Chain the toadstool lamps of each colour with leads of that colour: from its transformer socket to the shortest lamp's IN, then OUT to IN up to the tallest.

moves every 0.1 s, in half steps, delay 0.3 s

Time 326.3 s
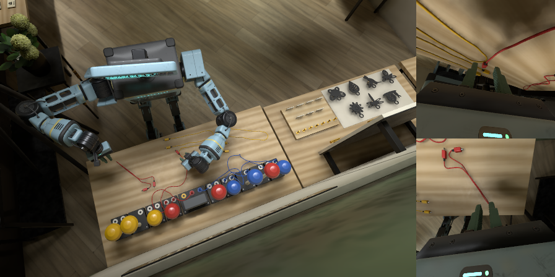C570 R378806327510598485415500447016e302751368 L474843347453577544432500427036e538802390

hold
L480504516500504500485
L461510532500506500500e497508503
L459516535500506500500
L468520529
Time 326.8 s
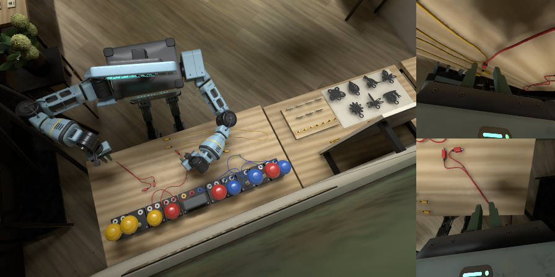C570 R378806327510598485415500447016e302751368 L474843347453577544432500427036e538802390

L476526523
L484526517
L489522510
L495518505500502500500
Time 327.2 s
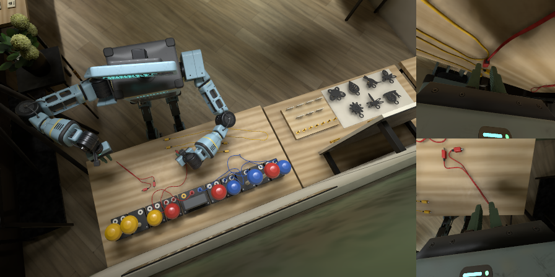C570 R378806327510598485415500447016e302751368 L466847354455577546429500429021e536805391

L497514503
L500510502500500500500
hold
hold
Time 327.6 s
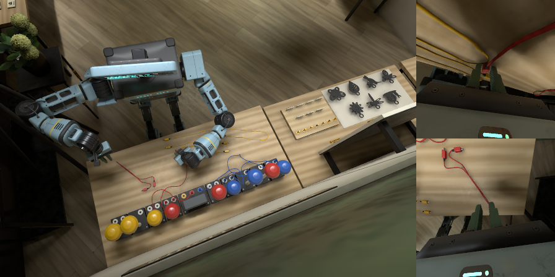C570 R378806327510598485415500447016e302751368 L464851356455577546429500430021e536808392

hold
hold
hold
hold
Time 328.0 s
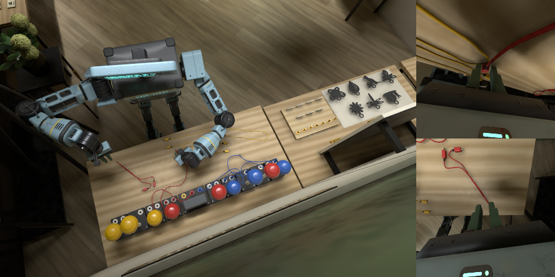C570 R378806328510598485415500447016e302751368 L464851356455577546429500430021e535808392

hold
hold
hold
hold
